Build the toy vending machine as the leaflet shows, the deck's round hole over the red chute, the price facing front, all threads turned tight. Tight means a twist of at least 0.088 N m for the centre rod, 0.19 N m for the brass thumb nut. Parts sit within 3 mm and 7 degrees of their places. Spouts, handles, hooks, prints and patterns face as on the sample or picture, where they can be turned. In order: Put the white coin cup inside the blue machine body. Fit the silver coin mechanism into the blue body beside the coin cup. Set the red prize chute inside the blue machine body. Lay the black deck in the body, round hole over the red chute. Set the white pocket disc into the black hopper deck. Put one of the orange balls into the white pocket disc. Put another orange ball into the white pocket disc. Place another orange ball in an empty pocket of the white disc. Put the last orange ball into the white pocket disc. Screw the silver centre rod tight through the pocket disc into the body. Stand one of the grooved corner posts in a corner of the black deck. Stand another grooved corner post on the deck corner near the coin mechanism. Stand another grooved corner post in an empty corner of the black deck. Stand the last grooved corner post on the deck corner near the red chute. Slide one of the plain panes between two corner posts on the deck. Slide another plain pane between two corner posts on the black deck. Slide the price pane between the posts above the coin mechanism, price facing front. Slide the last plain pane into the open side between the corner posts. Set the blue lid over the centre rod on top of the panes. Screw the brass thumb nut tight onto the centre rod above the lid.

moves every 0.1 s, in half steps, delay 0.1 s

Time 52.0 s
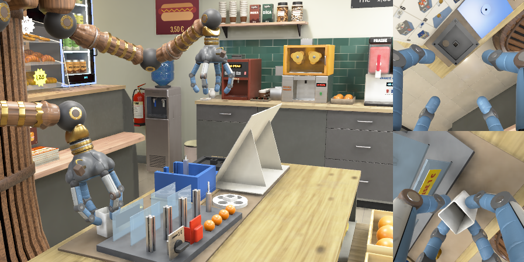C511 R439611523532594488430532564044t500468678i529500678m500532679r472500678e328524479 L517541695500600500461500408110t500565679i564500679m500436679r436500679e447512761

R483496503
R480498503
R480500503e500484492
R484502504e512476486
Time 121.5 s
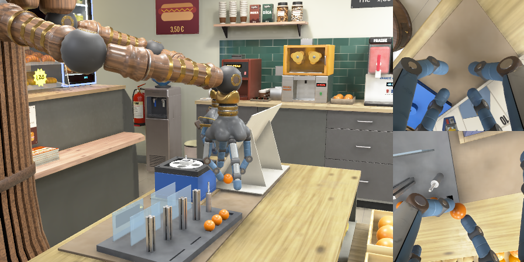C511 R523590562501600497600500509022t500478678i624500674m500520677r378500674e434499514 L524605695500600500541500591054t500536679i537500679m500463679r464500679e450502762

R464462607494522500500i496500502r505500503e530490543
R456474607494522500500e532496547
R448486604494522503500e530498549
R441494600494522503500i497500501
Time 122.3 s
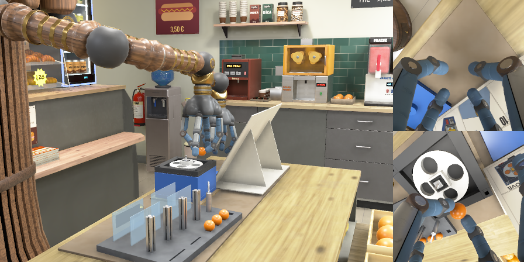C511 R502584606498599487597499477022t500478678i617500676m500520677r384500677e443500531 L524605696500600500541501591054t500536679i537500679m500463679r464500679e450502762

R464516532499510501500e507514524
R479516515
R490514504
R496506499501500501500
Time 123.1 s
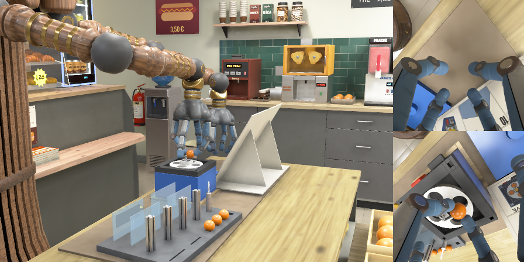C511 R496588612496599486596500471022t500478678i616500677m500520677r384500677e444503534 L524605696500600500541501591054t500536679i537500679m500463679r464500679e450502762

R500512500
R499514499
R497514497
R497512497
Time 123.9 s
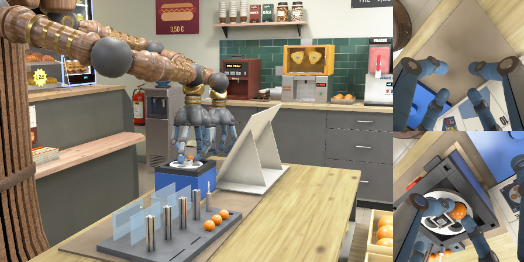C511 R496593612496599486596500471022t500478678i616500677m500520677r384500677e443506535 L524605696500600500541501591054t500536679i537500679m500463679r464500679e450502762

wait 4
Rt500505497m500493497
Rt500500501m500499500
Rt500499500m500501500
Rt500498500m500501499
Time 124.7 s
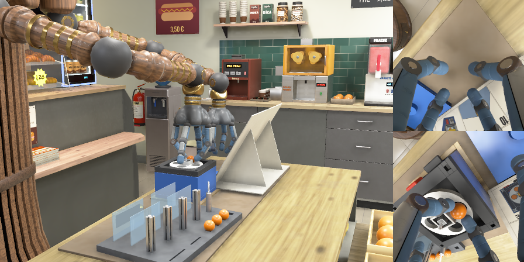C511 R496593612496599487596500471024t500478678i616500677m500521678r384500677e443506535 L524605696500600500541501591054t500536679i537500679m500463679r464500679e450502762

Rt500497500m500501499
Rt500496500m500502499
Rt500493501i513500493m500506501r488500493
Rt500492501i517500491m500506501r481500490
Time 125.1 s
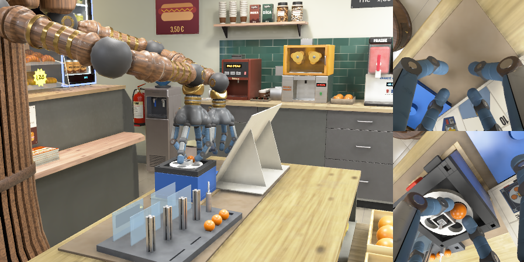C511 R496593612496599487596500471029t500475678i616500677m500523677r384500677e443506535 L524605696500600500541501591054t500536679i537500679m500463679r464500679e450502762

Rt500493501i521500487m500506501r480500488
Rt500494501i516500489m500503501r483500488
R499492499i513500490r489500491
R499478499t500498501i510500492m500501501r489500490
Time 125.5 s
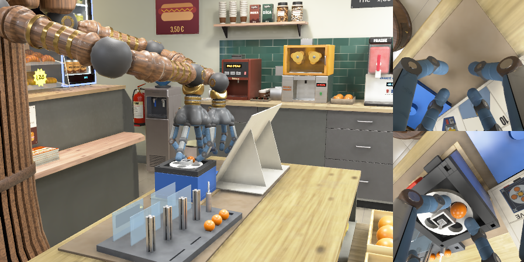C511 R496593612496599487596500471042t500468678i638500664m500529678r365500667e443506535 L524605696500600500541501591054t500536679i537500679m500463679r464500679e450502762

R497464494t500503499i505500496m500496498r491500492e506480497
R500454486t500508497i498500502m500490495r498500498e506474494
R508452468t500501500i501500499m500499500r495500496e499474482
R515458444t500502499i499500500m500496499r497500497e492476469
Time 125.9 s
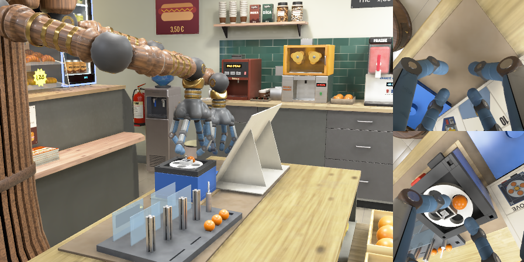C511 R497585611496599486596500471033t500471677i644500660m500524676r360500662e444500531 L525605696500600500541501591054t500536679i537500679m500463679r464500679e450502762

R524470418500502500500t500505498i497500503m500493497r501500500e485480459
R530486399t500500501i503500497m500505502r495500496e478490454
R534500389500502500500t500498502i505500496r495500496e474496453
R534508386500502500500r494500495e474496456
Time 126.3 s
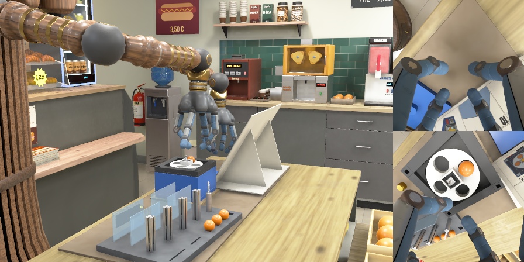C511 R503580592496599487595500470031t500473677i642500661m500524676r361500664e438497520 L524605696500600500541501591054t500536679i537500679m500463679r464500679e450502762

R533514387500504500500r495500496e477496461
R533516387
R534520389499502499500i502500498r498500498
R533524390i502500498e482510481
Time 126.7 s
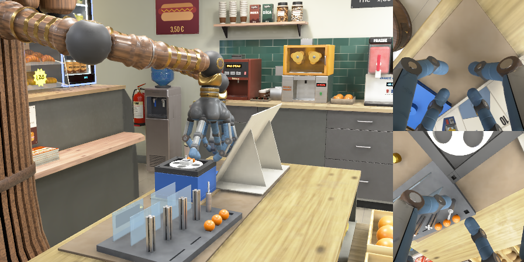C511 R511583567495599487595501469040t500470679i644500659m500530679r356500659e432497511 L524605696500600500541500591054t500536679i537500679m500463679r464500679e450502762

R531532394499502499500e489508489
R530544401r497500497e490516496
R522556420499502499500i503500497e498524507
R514566445
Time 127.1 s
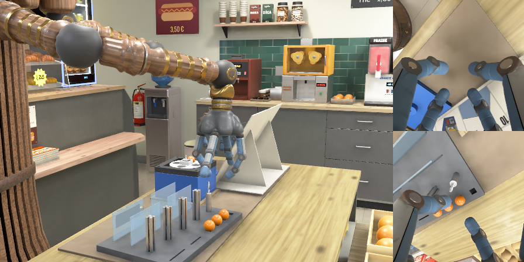C511 R518592544495599487594501467041t500470679i644500660m500530679r356500660e429500508 L524605695500600500541500591054t500536679i537500679m500463679r464500679e450502762

R508568470
R502562490
R497552503
R496542504
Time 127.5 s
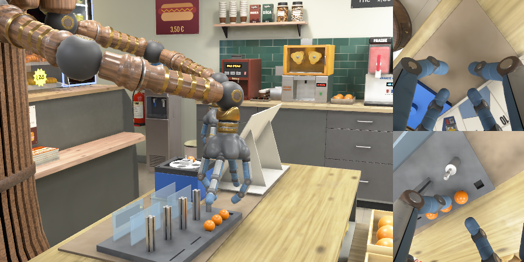C511 R520607538495599487594501467041t500470679i644500660m500530679r357500660e429508512 L524605695500600500541500591054t500536679i537500679m500463679r464500679e450502762

R497534500
R497526500e510512519
R497518503e510506516
hold
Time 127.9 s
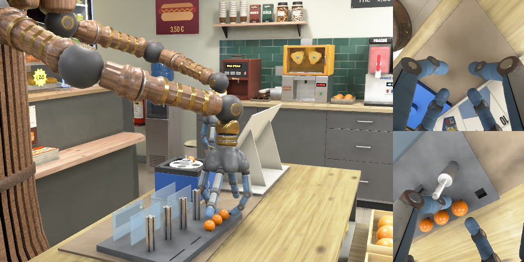C511 R520614538495599487594500467041t500470679i644500660m500530679r357500660e429511514 L524605696500600500541500591054t500536679i537500679m500463679r464500679e450502762

hold
hold
hold
Rt500506500i502500498m500494500r497500498
Rt500511500m500489500
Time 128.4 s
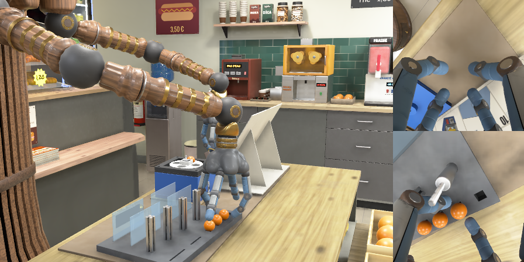C511 R520614538495599487594500467040t500470679i644500660m500530679r357500660e429511513 L524605696500600500541500591054t500536679i537500679m500463679r464500679e450502762

Rt500502499m500496498r498500498
Rt500506497i500500499m500489495r503500503
Rt500503499i503500497m500497499r499500500
Rt500508498i501500499m500491497r503500503
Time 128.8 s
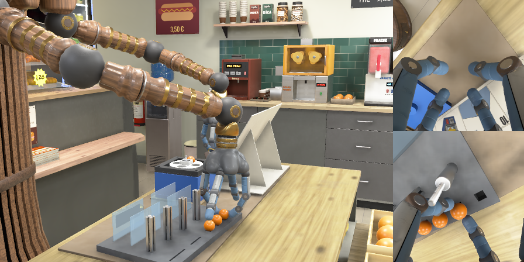C511 R520614538495599487594500467026t500476678i641500662m500522677r355500659e429511514 L524605696500600500541500591054t500536679i537500679m500463679r464500679e450502762

Rt500512495i499500501m500485493r505500504
Rt500512494i495500504m500481490r509500507
R499492499i493500505r509500507
R499478499i493500505r508500506
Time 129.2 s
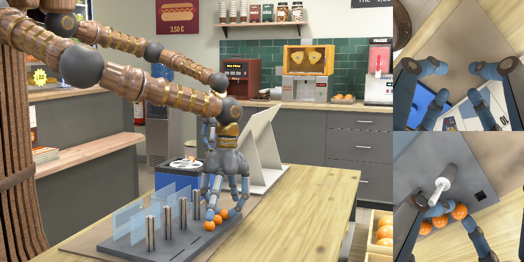C511 R520614538495599487594500467023t500478678i637500665m500521678r362500664e429511513 L524605696500600500541500591054t500536679i537500679m500463679r464500679e450502762

R497460500i493500505r508500505
R496444499i492500505r508500505
R496432504501496499500r508500505e506464489
R493424513503490500500i496500502r508500505
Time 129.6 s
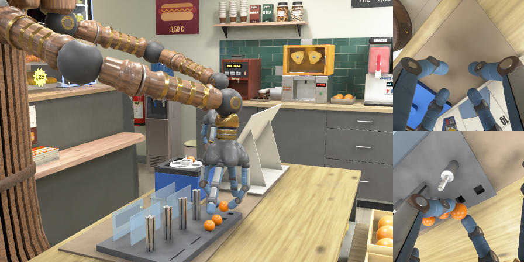C511 R520605538496599486595499467023t500478678i628500671m500521678r372500671e428505509 L524605696500600500541500591054t500536679i537500679m500463679r464500679e450502762

R485424534506480500500i496500502r507500504
R478428558507466499500i496500502
R472438577510452499500i495500502
R467454593513442502500i496500502r503500501e507482502
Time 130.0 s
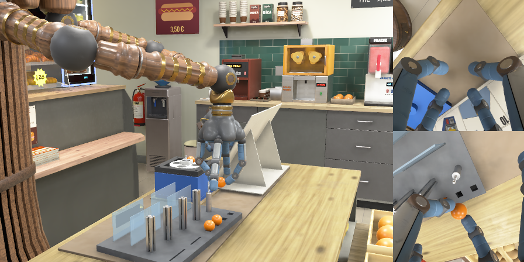C511 R517588548500600490599499488023t500478678i623500674m500521678r379500675e426498504 L524605695500600500541500591054t500536679i537500679m500463679r464500679e450502762

R466470600514436503500i496500502e513488510
R466480603514434506500i495500502r503500501e517500520
R464488604514434506500i496500501r503500501e522508529
R464496604514436506500e525512534
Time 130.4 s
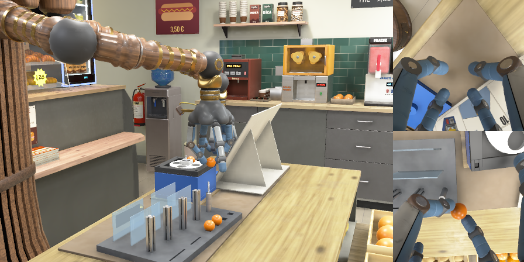C511 R510582571500600500593500536023t500478678i617500676m500521678r382500676e429497507 L524605696500600500541500591054t500536679i537500679m500463679r464500679e450502762

R467502599513438507500e530512543
R470506590510444510500e535512550
R473510576508452509500e530516549
R478516560506462506500e525516543
